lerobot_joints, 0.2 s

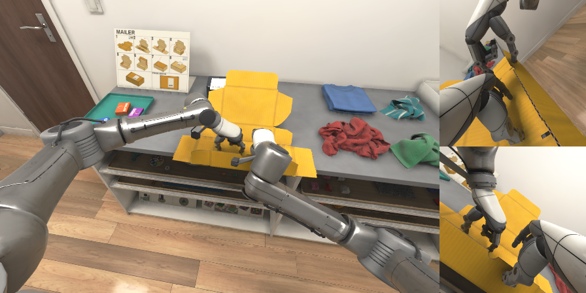R joints 35 24 -56 114 -11 -86 67, 625 -41 75, 37 2 -93, 93 4 37, 37, tips 12 13 134, 16 87 135, 7 47 81, -11 44 71. L joints 58 39 -62 92 84 -53 -38, 668 50 18, 15 -1 -99, 0 100 -1, 47, tips 11 -7 134, 15 -92 135, 7 -47 78, -11 -44 70. Torso joints 670. Base. Head 9 46. Camera 129 11 590, 69 10 -72, 15 -99 0
{"right_j1.pos": 35.2, "right_j2.pos": 24.1, "right_j3.pos": -55.9, "right_j4.pos": 114.3, "right_j5.pos": -10.5, "right_j6.pos": -85.5, "right_j7.pos": 66.9, "right_grip.pos": 36, "right_thumb_x.pos": 12.5, "right_thumb_y.pos": 13.3, "right_thumb_z.pos": 134.0, "right_index_x.pos": 16.3, "right_index_y.pos": 86.9, "right_index_z.pos": 135.3, "right_middle_x.pos": 6.7, "right_middle_y.pos": 47.0, "right_middle_z.pos": 80.7, "right_ring_x.pos": -11.1, "right_ring_y.pos": 43.6, "right_ring_z.pos": 71.2, "left_j1.pos": 58.4, "left_j2.pos": 39.1, "left_j3.pos": -62.0, "left_j4.pos": 92.0, "left_j5.pos": 83.7, "left_j6.pos": -52.9, "left_j7.pos": -37.7, "left_grip.pos": 45, "left_thumb_x.pos": 11.4, "left_thumb_y.pos": -6.8, "left_thumb_z.pos": 133.6, "left_index_x.pos": 15.4, "left_index_y.pos": -92.1, "left_index_z.pos": 135.2, "left_middle_x.pos": 6.6, "left_middle_y.pos": -47.3, "left_middle_z.pos": 78.4, "left_ring_x.pos": -10.8, "left_ring_y.pos": -43.6, "left_ring_z.pos": 69.8, "t1.pos": 669.7, "forward.pos": 0.0, "left.pos": 0.0, "turn_left.pos": 0.0, "pan.pos": 8.5, "tilt.pos": 45.8}

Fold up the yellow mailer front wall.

{"right_j1.pos": 38.8, "right_j2.pos": 22.8, "right_j3.pos": -52.4, "right_j4.pos": 108.8, "right_j5.pos": 0.6, "right_j6.pos": -86.2, "right_j7.pos": 63.9, "right_grip.pos": 19, "right_thumb_x.pos": 14.5, "right_thumb_y.pos": 24.3, "right_thumb_z.pos": 133.0, "right_index_x.pos": 16.2, "right_index_y.pos": 86.5, "right_index_z.pos": 135.3, "right_middle_x.pos": 6.7, "right_middle_y.pos": 47.4, "right_middle_z.pos": 80.4, "right_ring_x.pos": -11.1, "right_ring_y.pos": 43.7, "right_ring_z.pos": 71.2, "left_j1.pos": 56.8, "left_j2.pos": 38.6, "left_j3.pos": -61.3, "left_j4.pos": 90.1, "left_j5.pos": 86.1, "left_j6.pos": -51.8, "left_j7.pos": -41.4, "left_grip.pos": 42, "left_thumb_x.pos": 11.4, "left_thumb_y.pos": -9.6, "left_thumb_z.pos": 134.4, "left_index_x.pos": 16.2, "left_index_y.pos": -92.7, "left_index_z.pos": 135.3, "left_middle_x.pos": 6.6, "left_middle_y.pos": -47.4, "left_middle_z.pos": 79.1, "left_ring_x.pos": -10.8, "left_ring_y.pos": -43.6, "left_ring_z.pos": 69.9, "t1.pos": 669.3, "forward.pos": -0.1, "left.pos": 0.0, "turn_left.pos": 0.0, "pan.pos": 8.5, "tilt.pos": 45.8}
